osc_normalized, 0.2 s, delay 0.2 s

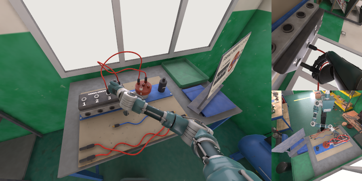R 628 108 198, 94 -14 -32, 14 99 -1, 13, tips 15 32 124, 24 59 125, 6 60 125, -10 43 56, -22 42 51. Base. Camera 133 -3 681, 67 0 -74, -1 -100 0

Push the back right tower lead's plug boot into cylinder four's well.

[-0.002, 0.000, -0.024, 0.000, 0.000, 0.000, 1.00, 0.000, 0.000, 0.000, 0.000, 0.000, 0.000, 0.000, 0.000, 0.000, 0.000, 0.000, 0.000, 0.000, 0.000, 0.000, 0.000, 0.000, 0.000]
